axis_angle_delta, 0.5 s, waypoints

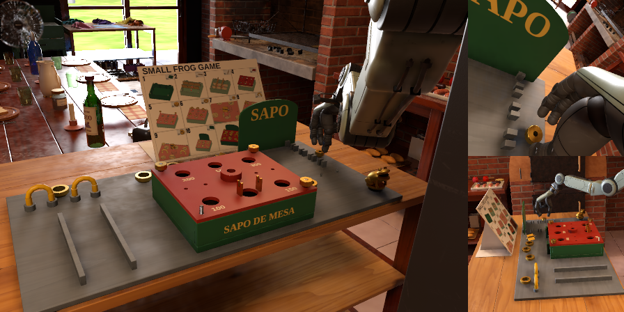R 791 -305 58, 0 0 -100, 99 -12 0, 39, tips 19 27 149, 31 86 150, 8 85 150, -13 48 80. Base. Camera -285 308 522, 88 -27 -39, -28 -96 3

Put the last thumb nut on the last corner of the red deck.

position: 0.1 0.1 -1.1; rotation: -0.64 0.77 -0.01 0.7; gripper: 3.0; thumb: 0.0 0.6 0.0; index: 0.0 -0.5 0.0; middle: 0.0 -0.5 0.0; ring: 0.0 0.0 0.0
base: 0.0 0.0 0.0
